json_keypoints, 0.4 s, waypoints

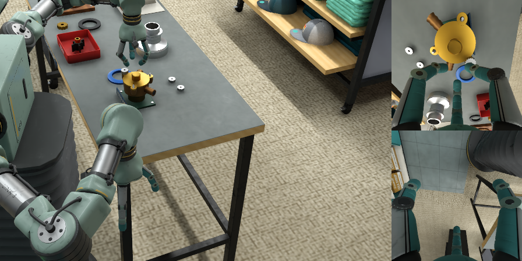R 385 -235 190, 0 0 -100, 0 100 0, 142, tips 0 -82 147, 71 41 147, -71 41 147. L 363 461 135, 1 0 -100, -78 -63 -1, 37, tips 0 26 147, 22 -15 147, -24 -12 147. Base. Camera 478 -1131 1162, 6 76 -64, 100 -3 5
{"right": {"points": [385.2, -235.2, 310.2, 385.1, -316.2, 190.2, 385.0, -154.1, 190.2], "thumb": [0.0, -81.8, 146.7], "index": [70.7, 40.8, 146.7], "middle": [-70.7, 40.8, 146.7]}, "left": {"points": [362.5, 461.3, 255.2, 341.2, 443.4, 135.0, 385.6, 479.4, 135.3], "thumb": [0.0, 26.5, 147.1], "index": [22.2, -15.0, 146.7], "middle": [-23.6, -12.1, 146.5]}, "base": [0.0, 0.0, 0.000]}

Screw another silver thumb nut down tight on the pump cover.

{"right": {"points": [385.7, -235.4, 309.9, 385.7, -316.4, 189.9, 385.6, -154.3, 190.0]}, "left": {"points": [462.8, 510.1, 251.7, 465.9, 482.2, 131.6, 461.1, 539.2, 131.8], "thumb": [0.0, 26.6, 147.1], "index": [22.2, -14.3, 146.9], "middle": [-22.5, -13.6, 146.5]}, "base": [-0.1, 0.3, 0.000]}
